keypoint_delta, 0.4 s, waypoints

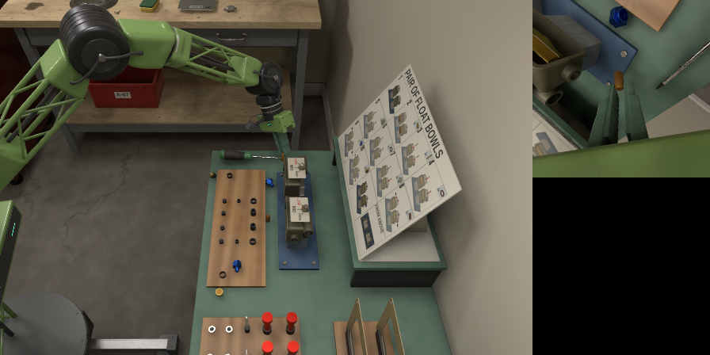R 67 922 915, 29 87 -39, -62 48 62, 10. Base. Camera 1866, 1 75 67, 100 -1 0

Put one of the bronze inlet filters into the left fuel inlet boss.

R529504531482465446474458419 B500500500
